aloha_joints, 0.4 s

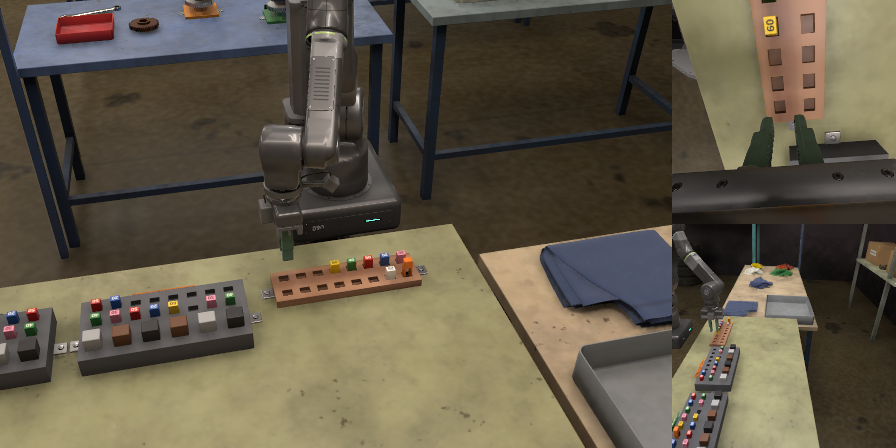R joints 18 26 108 0 47 -108, 392 -179 94, 0 0 -100, 100 0 0, 21. Torso joints 510. Base. Camera 1478 -339 971, -78 18 -60, 23 97 0
[0.317, 0.446, 1.877, -0.006, 0.816, -1.879, 0.19, 0.510, 0.000, 0.000, 0.000]

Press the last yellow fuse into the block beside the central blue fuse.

[0.083, 0.442, 2.007, -0.010, 0.683, -1.642, 0.19, 0.510, 0.000, 0.000, 0.000]
